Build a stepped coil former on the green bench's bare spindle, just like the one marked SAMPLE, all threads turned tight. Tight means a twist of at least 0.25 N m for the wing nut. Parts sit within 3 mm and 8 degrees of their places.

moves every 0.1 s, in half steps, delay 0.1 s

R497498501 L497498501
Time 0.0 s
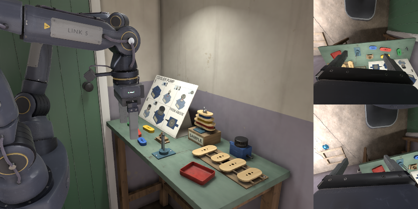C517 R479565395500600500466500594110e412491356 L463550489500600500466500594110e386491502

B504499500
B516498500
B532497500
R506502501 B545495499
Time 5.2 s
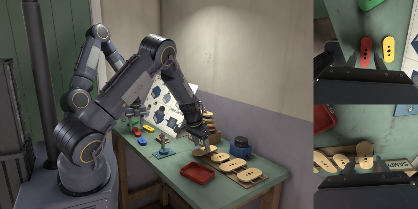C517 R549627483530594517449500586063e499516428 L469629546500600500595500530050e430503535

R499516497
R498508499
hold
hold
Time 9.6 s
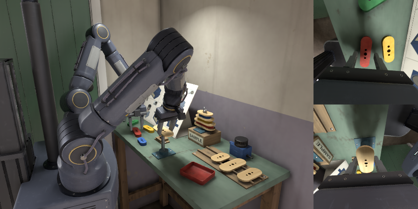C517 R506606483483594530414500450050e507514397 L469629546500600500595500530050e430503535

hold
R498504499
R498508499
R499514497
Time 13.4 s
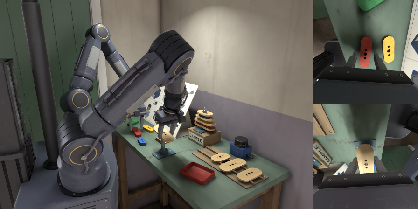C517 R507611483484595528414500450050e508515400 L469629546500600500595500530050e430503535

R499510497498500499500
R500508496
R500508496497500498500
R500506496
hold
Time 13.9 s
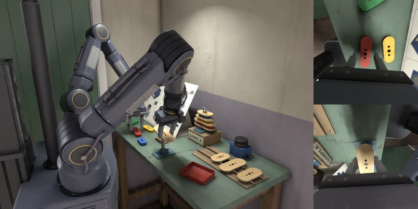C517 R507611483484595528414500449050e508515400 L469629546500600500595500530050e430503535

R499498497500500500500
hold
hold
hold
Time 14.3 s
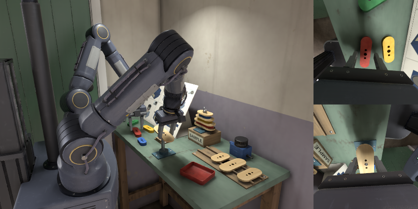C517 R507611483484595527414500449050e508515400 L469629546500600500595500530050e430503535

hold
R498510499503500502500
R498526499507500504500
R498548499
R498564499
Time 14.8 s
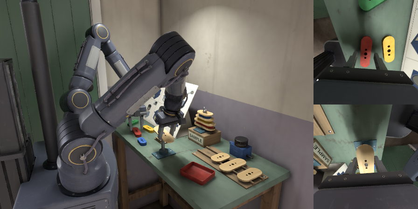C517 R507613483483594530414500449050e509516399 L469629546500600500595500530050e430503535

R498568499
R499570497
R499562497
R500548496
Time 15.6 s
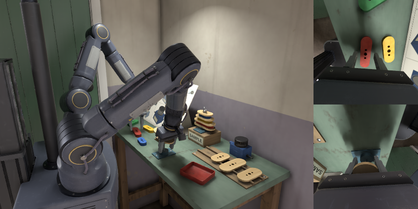C517 R507628483484594531414501450050e514523405 L469629546500600500595500530050e430503535

R498512496
hold
hold
hold
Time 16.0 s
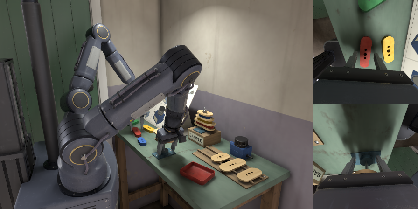C517 R507630483483594530414500449064e514524406 L469629546500600500595500530050e430503535

hold
hold
R499492497
R499482497
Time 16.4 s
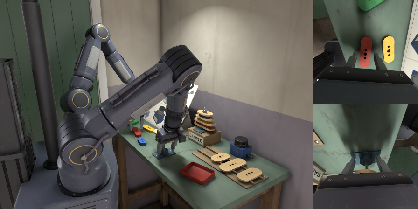C517 R507630483483594530414500449064e514524406 L469629546500600500595500530050e430503535

R498464499
R498452499
R498444499
R498440499
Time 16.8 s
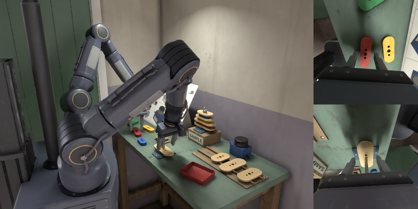C517 R507622483483594530414500449064e512521403 L469629546500600500595500530050e430503535

R498448499
R498460499
R499476497
R501486498
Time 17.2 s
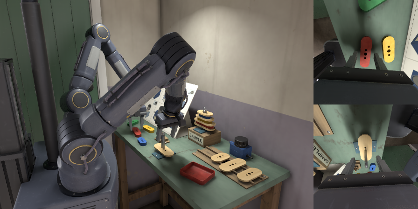C517 R507613483483594530414500449064e509516400 L469629546500600500595500530050e430503535

hold
R498498499
hold
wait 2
R515492479497514498494 L499512497
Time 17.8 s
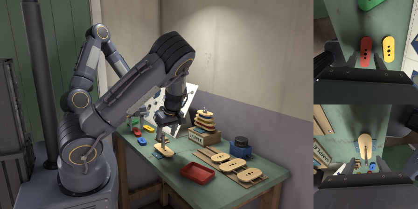C517 R507612483483594530414500449064e509516399 L469629546500600500595500530050e430503535

R537486457495530497500 L499524495
R562488435490550497500 L499526495
R580498422486564496500 L499518497
R591502422483570497500 L498508499
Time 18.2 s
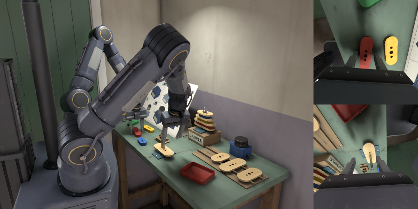C517 R516610474492596528404500473058e505511395 L469633545500600500595500530050e433505536

R596504429484570500500 L498502499500500500460
R602506435484572500500 L498498499500500500460
R603508445483572501500 L500498500500500500460
R606508456484572504500 L498498499500500500460
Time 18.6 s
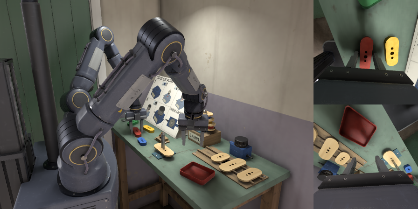C517 R536611459504598518403500523058e501508393 L469634546500600500595500530037e434506537

R607510466484570507500 L498500499500500500466
R610518475486572508500
R613526484488570509500
R600540493490560508500
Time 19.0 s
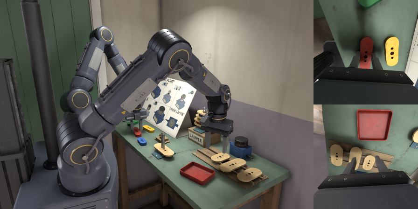C517 R558614453504600505427500568058e507514402 L469634546500600500595500530033e434506537

R581552497493550508500
R547552500498530503500
R521542501
R503526499501502498500
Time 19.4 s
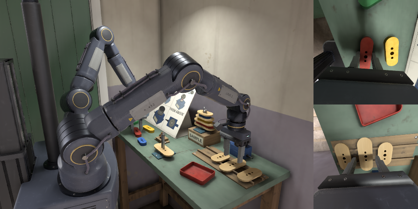C517 R573624453500600500450500587058e516529411 L469634546500600500595500530033e433505537

R498514499
R498506499
hold
hold
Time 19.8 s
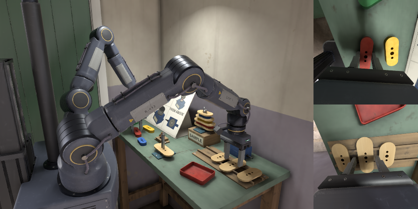C517 R573627453500600500450500587058e517531412 L469634546500600500595500530033e434506537

hold
hold
hold
R497498501
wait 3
L502472492
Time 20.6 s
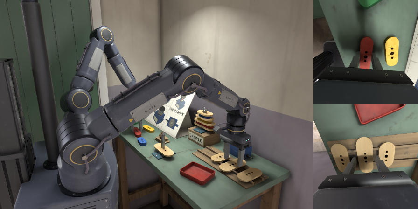C517 R573627453500600500450500587058e517531412 L469634546500600500595500530033e434506537

L509442482500498500500
L523422458501494498500
L537416434500492500500
L550424413500492500500
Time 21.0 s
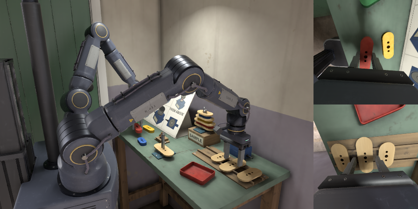C517 R573627453500600500450500587058e517531412 L471624542500600500595500532033e428501532

L555438405500490500500
L558450400500490500500
L558454400499490502500
L560456396500490500500
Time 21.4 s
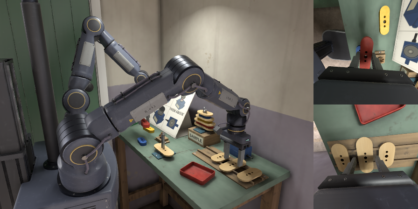C517 R573627453500600500450500587058e517531412 L482611523500600500593500538033e427496524

L560458396498488499500
L561462394498488499500
L559468398498488499500
L555482405500490500500
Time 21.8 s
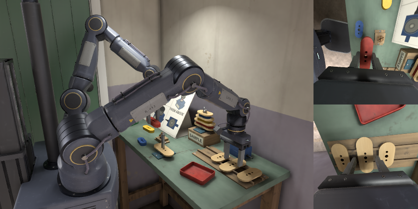C517 R573627453500600500450500587058e517531412 L495603502500600500589500545033e435495518

L544500424500492500500
L527516451
L511524478
L500522496
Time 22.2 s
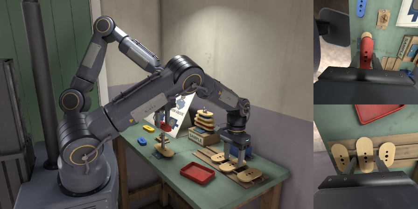C517 R573627453500600500450500587058e517531412 L504602486499600500587500550033e446497512

L497516501
hold
hold
hold
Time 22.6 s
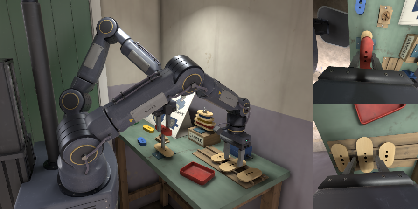C517 R573627453500600500450500587058e517531412 L505605486500600500587500550033e448499511

hold
hold
L497500501
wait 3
L499502502
L499506502
L499512502
L497516501
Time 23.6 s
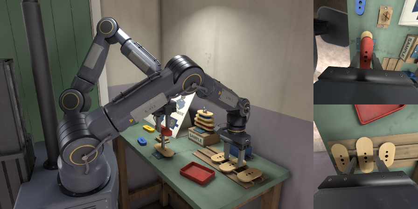C517 R573627453500600500450500587058e517531412 L505606486500600500587500550033e449499512

hold
hold
hold
L498512499500498500500
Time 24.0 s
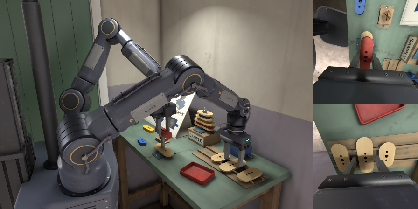C517 R573627453500600500450500587058e517531412 L505608486500600500587500550033e450499512

L498526499
L498542499
L498552499
L498558499
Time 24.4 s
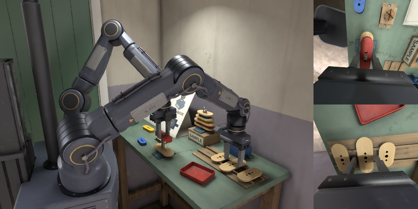C517 R573627453500600500450500587058e517531412 L505615486500600500586500551033e453501511

L498556499
L498544499
L498530499
L497518501
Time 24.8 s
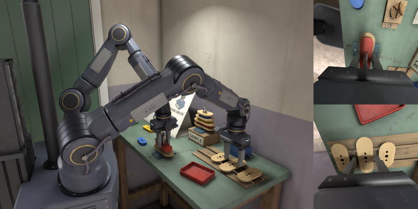C517 R573627453500600500450500587058e517531412 L505625486500600500586500551033e460506510

L497510501500500500514
hold
hold
hold
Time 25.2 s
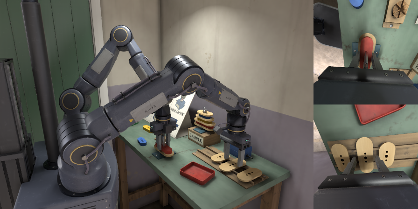C517 R573627453500600500450500587058e517531412 L505627486500600500586500551033e462507509

hold
hold
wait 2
R498510499 L498472499
R500520500 L499440502501500498503
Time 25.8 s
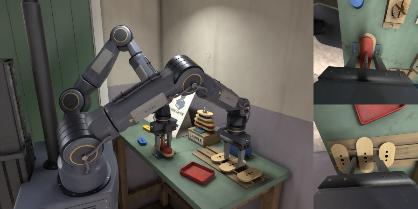C517 R573627453500600500450500587058e517531412 L505627486500600500586500551047e462507509

R498522499 L498404508
R498514499500498500500 L492390521
R498508499 L482406552500498500500
R500504500500500500460 L474434587
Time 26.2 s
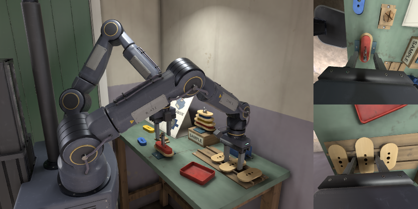C517 R573631453500600500450500586058e518533412 L504611488501600500586499551047e450500512

R499500502500500500460 L466478610499496502500
R497498501500500500460 L467510618499496502500
L466532615500496500500
R498498499500500500490 L465540617502496501500
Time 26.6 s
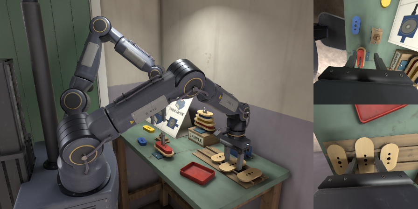C517 R573632453500600500449500586050e518534412 L499604508500600499585500553050e438497520

R498498499500500500490 L465544617502496501500
R498498499500500500490 L467544613500496500500
L468546611501496498500
L466548610501496498500
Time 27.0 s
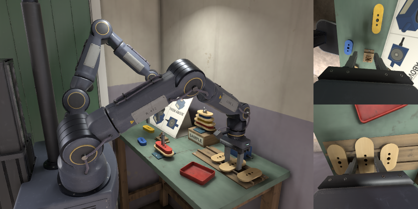C517 R573632453500600500449500586049e518534412 L492613532500600499584501555050e435500528

L473546596503496499500
L476544579502496501500
L485538549
L491530523
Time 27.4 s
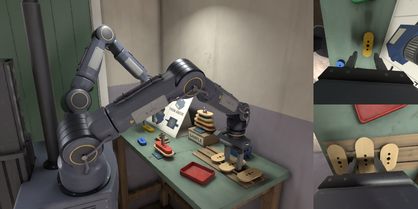C517 R573632453500600500449500586049e518534412 L486623552500600500582500557050e436506536

L497520505
L500512500
L499506497
hold
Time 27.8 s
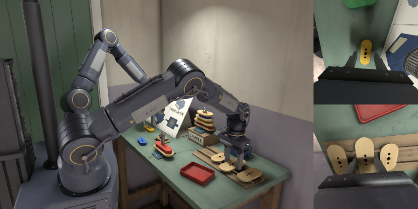C517 R573632453500600500449500586049e518534412 L485628556500600500582500558050e438509539

L499498497
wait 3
L499498497
hold
L499498497
hold
